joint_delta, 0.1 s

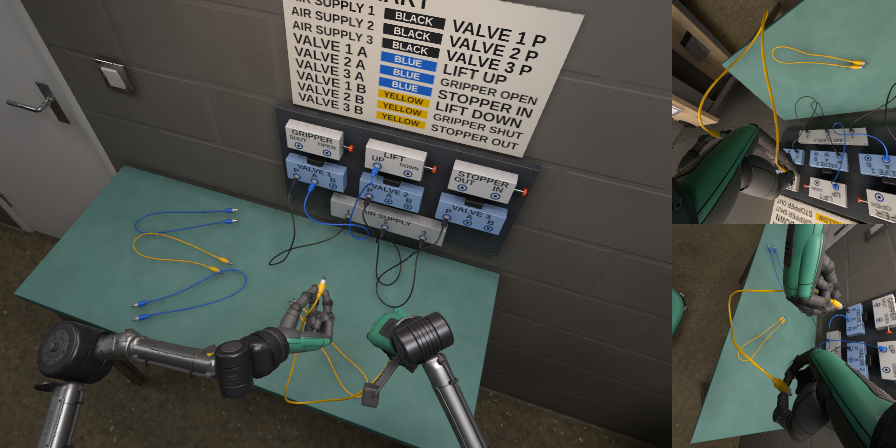R joints 125 50 -81 92 101 -93 -23, 528 -213 291, 7 -38 -92, 45 84 -31, 1, tips 18 35 106, 19 57 107, 7 45 63, -10 43 56, -22 42 50. L joints 109 24 -70 109 51 -79 -77, 572 -38 340, 100 0 0, -1 59 81, 1, tips 15 -37 124, 23 -48 125, 6 -57 127, -11 -43 56, -22 -42 51. Torso joints 180. Base. Camera 205 -211 1104, 56 20 -80, 33 -94 -1

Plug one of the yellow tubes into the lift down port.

R497499499494500502494499t501508496i501492495m500500500r500500500l501499501 L499496498493499503498499t501489497i499503499m500509496r500500500l500500500 B510495500
